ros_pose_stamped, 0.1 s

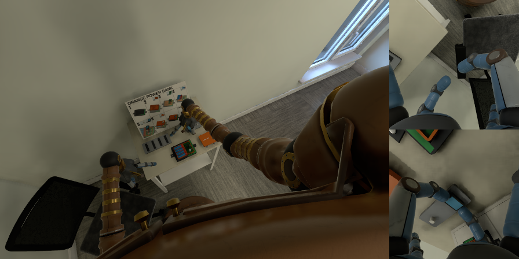R 675 -212 12, 0 0 -100, 100 9 0, 32, tips 0 -26 162, 142 0 161, 0 26 163, -143 0 160. L 447 232 109, 0 0 -100, -100 -9 0, 26, tips 0 23 163, 146 0 157, 0 -23 163, -146 0 158. Base. Camera 97 -24 1086, 45 -18 -87, -37 -93 0
right_pose: {position: {x: 0.6753, y: -0.2115, z: 0.0119}, orientation: {x: 0.676, y: 0.737, z: 0.001, w: 0.001}}
right_gripper: {position: 0.0319}
right_thumb: {thumb_x: 0.0000, thumb_y: -0.0256, thumb_z: 0.1625}
right_index: {index_x: 0.1423, index_y: 0.0000, index_z: 0.1610}
right_middle: {middle_x: -0.0002, middle_y: 0.0259, middle_z: 0.1626}
right_ring: {ring_x: -0.1435, ring_y: -0.0002, ring_z: 0.1599}
left_pose: {position: {x: 0.4468, y: 0.2325, z: 0.1089}, orientation: {x: -0.739, y: 0.674, z: 0.000, w: 0.001}}
left_gripper: {position: 0.0264}
left_thumb: {thumb_x: 0.0000, thumb_y: 0.0231, thumb_z: 0.1631}
left_index: {index_x: 0.1458, index_y: 0.0000, index_z: 0.1574}
left_middle: {middle_x: 0.0002, middle_y: -0.0229, middle_z: 0.1630}
left_ring: {ring_x: -0.1457, ring_y: 0.0001, ring_z: 0.1577}
base: {forward: 0.0000, left: 0.0000, turn_left: 0.000}

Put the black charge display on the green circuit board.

right_pose: {position: {x: 0.6756, y: -0.2111, z: 0.0159}, orientation: {x: 0.676, y: 0.737, z: 0.001, w: 0.001}}
right_gripper: {position: 0.0162}
right_thumb: {thumb_x: 0.0000, thumb_y: -0.0226, thumb_z: 0.1615}
right_index: {index_x: 0.1392, index_y: 0.0000, index_z: 0.1635}
right_middle: {middle_x: -0.0002, middle_y: 0.0220, middle_z: 0.1608}
right_ring: {ring_x: -0.1376, ring_y: -0.0002, ring_z: 0.1642}
left_pose: {position: {x: 0.4469, y: 0.2325, z: 0.1088}, orientation: {x: -0.739, y: 0.674, z: 0.000, w: 0.002}}
left_gripper: {position: 0.0260}
left_thumb: {thumb_x: 0.0000, thumb_y: 0.0234, thumb_z: 0.1634}
left_index: {index_x: 0.1467, index_y: 0.0000, index_z: 0.1570}
left_middle: {middle_x: 0.0000, middle_y: -0.0231, middle_z: 0.1635}
left_ring: {ring_x: -0.1452, ring_y: 0.0001, ring_z: 0.1581}
base: {forward: -0.0001, left: 0.0001, turn_left: 0.000}
